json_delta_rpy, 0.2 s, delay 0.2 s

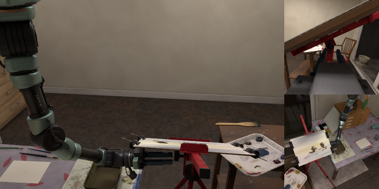R 480 146 913, 100 2 10, 1 -100 1, 31. Camera 470 -605 1545, -11 89 -43, 99 12 -1

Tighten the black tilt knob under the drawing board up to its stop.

{"arm": {"position": {"x": -2.6, "y": -37.0, "z": 5.8}, "rotation": {"roll": -5.7, "pitch": -0.5, "yaw": 4.4}}}
